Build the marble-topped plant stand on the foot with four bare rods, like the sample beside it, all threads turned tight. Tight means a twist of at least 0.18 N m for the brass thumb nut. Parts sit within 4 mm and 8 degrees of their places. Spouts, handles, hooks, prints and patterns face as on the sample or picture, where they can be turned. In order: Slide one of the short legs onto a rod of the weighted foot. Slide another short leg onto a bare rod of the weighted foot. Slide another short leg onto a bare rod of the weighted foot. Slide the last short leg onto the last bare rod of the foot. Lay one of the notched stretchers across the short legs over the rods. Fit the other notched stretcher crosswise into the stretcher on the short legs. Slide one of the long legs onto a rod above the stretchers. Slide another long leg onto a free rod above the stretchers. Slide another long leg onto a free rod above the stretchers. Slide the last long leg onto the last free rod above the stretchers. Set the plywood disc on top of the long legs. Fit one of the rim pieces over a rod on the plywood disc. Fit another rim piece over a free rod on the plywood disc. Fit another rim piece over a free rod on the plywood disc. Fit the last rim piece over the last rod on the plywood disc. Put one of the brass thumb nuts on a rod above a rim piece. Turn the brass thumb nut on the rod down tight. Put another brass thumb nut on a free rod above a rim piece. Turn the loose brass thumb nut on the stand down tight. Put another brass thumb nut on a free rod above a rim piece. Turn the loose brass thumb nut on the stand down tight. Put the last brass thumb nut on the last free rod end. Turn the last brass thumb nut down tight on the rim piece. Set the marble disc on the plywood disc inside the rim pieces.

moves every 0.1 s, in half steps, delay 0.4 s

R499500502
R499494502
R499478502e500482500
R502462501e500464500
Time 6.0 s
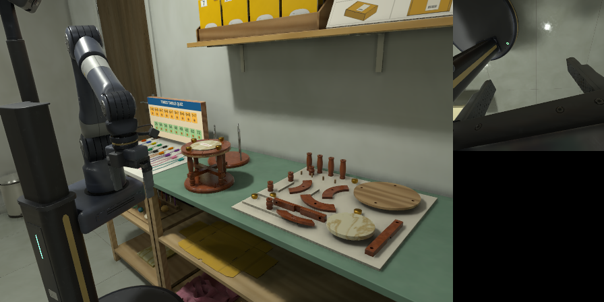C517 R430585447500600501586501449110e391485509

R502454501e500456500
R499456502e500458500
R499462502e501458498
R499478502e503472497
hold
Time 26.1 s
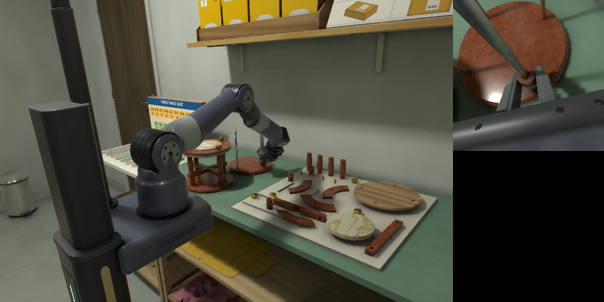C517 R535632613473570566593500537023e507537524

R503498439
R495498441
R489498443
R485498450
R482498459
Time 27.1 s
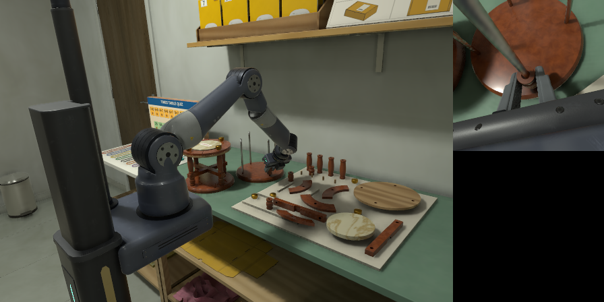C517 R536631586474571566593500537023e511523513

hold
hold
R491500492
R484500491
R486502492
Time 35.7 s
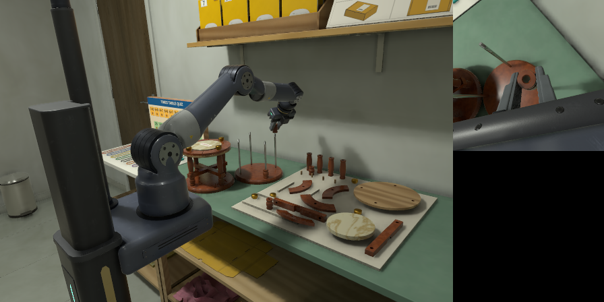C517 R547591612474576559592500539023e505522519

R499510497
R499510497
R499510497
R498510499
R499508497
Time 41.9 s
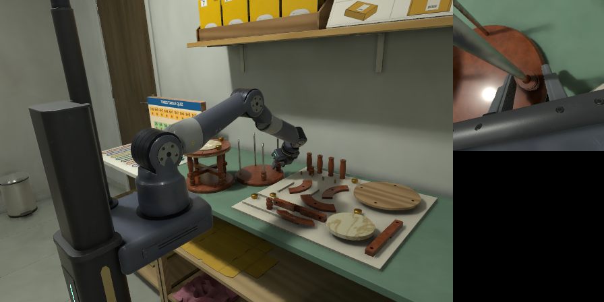C517 R549632601474576559592501539041e513538518

R594494457493586500500
R585506466493580500500
R560518477496560500500
R533522487497536498500
R513516494498516499500
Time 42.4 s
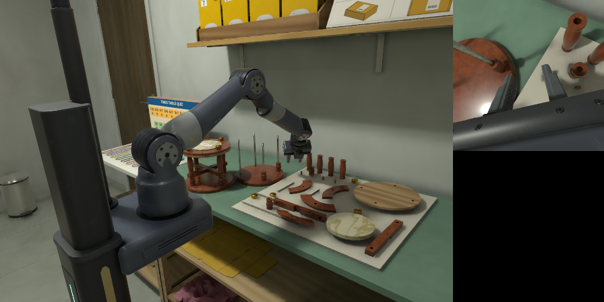C517 R573623586513579559597502476041e513523510

R503504499
hold
hold
R502508504
R507518511
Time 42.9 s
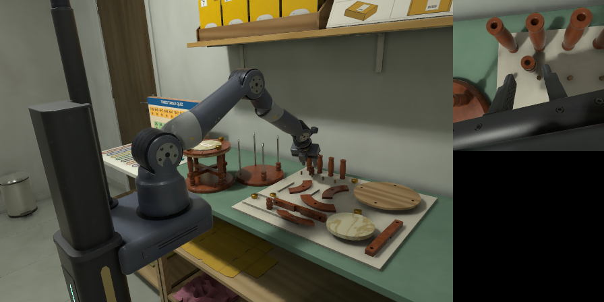C517 R582627583531581550585501447041e513525512

R509528517
R510530519
R510528515
R509522512
R507516511
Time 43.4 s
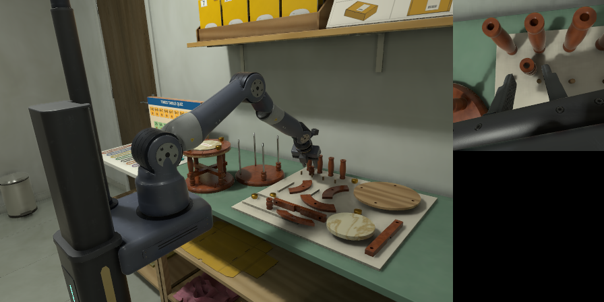C517 R583630585531581550585500447041e514530514

R506512510
R502508504
hold
hold
R499498497500500500460
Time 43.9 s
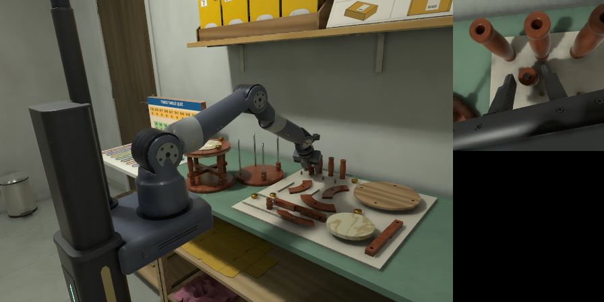C517 R586637589531581550585500448041e515539516

hold
hold
hold
hold
hold
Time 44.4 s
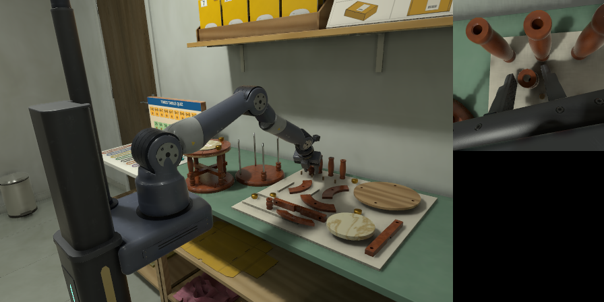C517 R586637589531581550585500448031e515539516

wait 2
R500482500
R498460499
R493428500
R485402505500496500500
R470384515500492500500
R454384524500488500500
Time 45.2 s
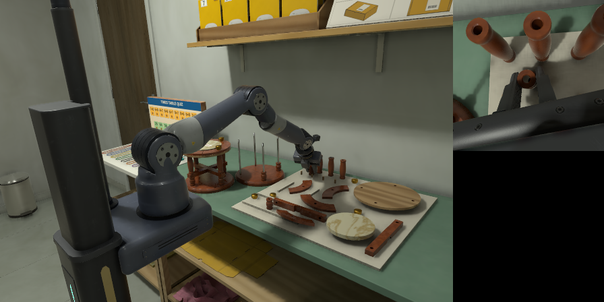C517 R586635589531581550585500447023e515537516

R437388533500482500500
R424398539500478500500
R411410546500476500500
R402424550500474500500
R393438553500472500500
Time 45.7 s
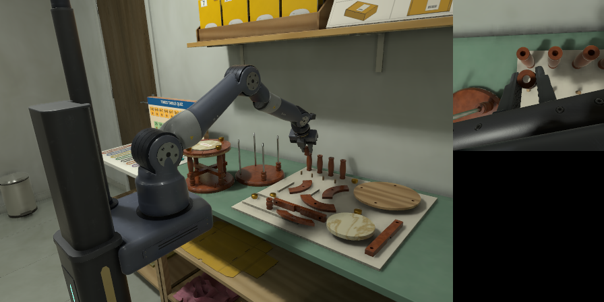C517 R578608594527581552588500453023e506517513

R388448558500470500500
R385464558499468502500
R385480558502468501500
R399504550502472501500
R417522540500478500500
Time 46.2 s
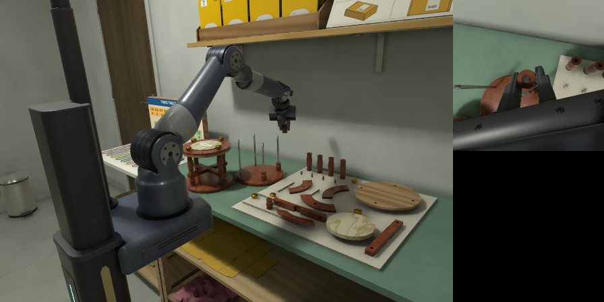C517 R552587607515581557597500476023e492504515

R449532524500486500500
R476530509
R494518499502498501500
hold
hold
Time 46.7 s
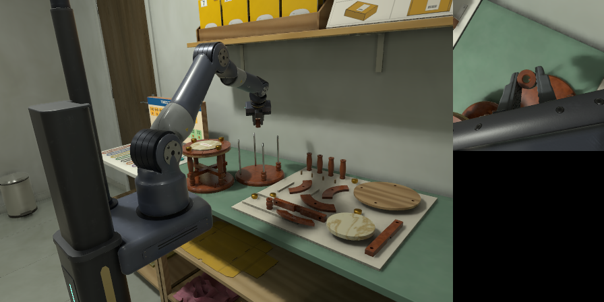C517 R526587621500581559600500501023e485505521

R499498497
hold
R499502497
R500506496
R500508496
R499510497
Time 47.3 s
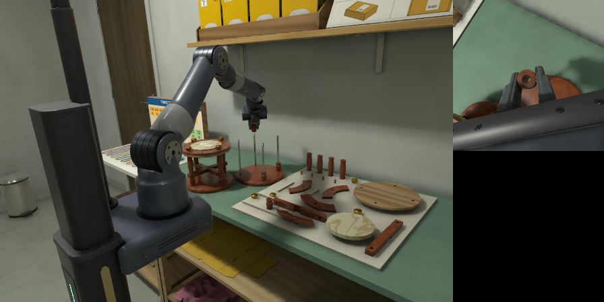C517 R524590622499581559600500502023e485506522

R499510497
R499510497
R501508498
R501508498
R499508497
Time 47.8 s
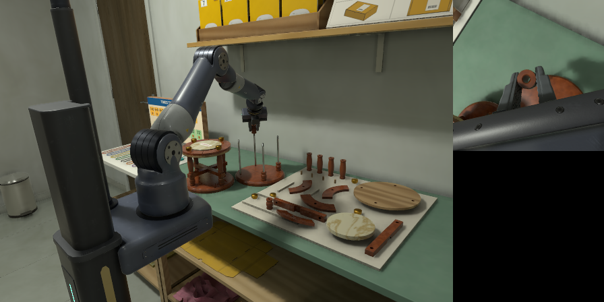C517 R524593621499581559600500502023e486507523

R499510497
R499508497
hold
hold
hold
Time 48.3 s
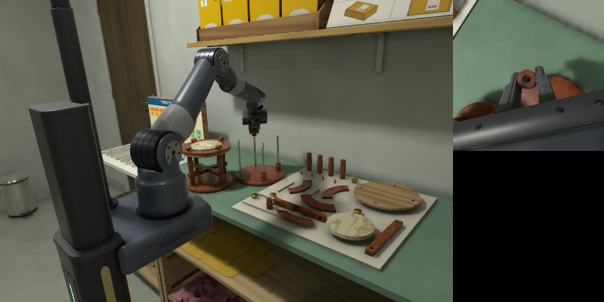C517 R524597621499581559600500502023e486508523

R499514497
R501534498
R501562498
R499578497500500500500
R499592497
R499592497
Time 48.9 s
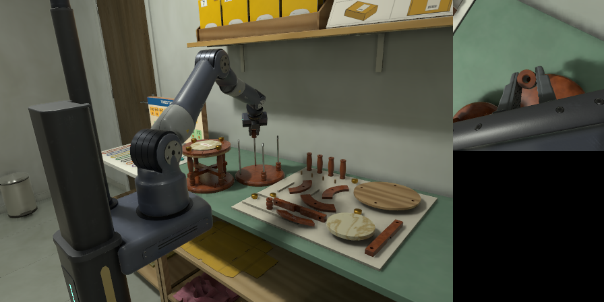C517 R525602622499581559600500502023e487510525

R500586496
R500576496
R499558497
R499540497
R499520497
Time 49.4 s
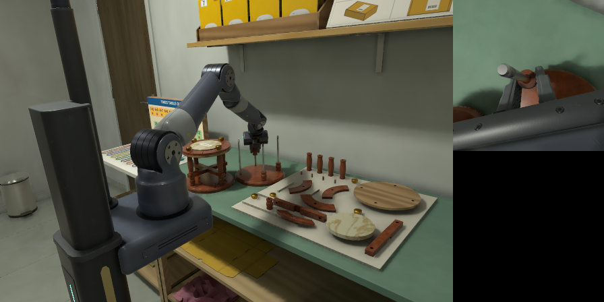C517 R524624621498581559600500502023e491524531

R499506497500500500516
hold
hold
hold
hold
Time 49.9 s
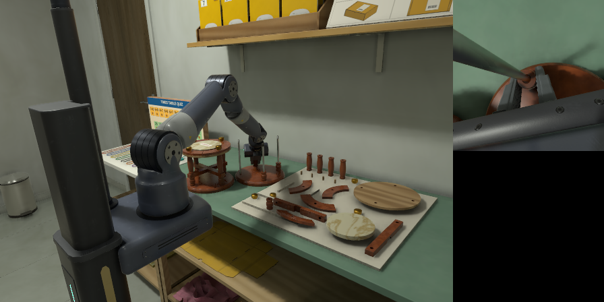C517 R524634621499581559600500502026e492530533

hold
R499480497
R499458497
R501426498
R500402496
R501382482500494500500
R503376463500486500500
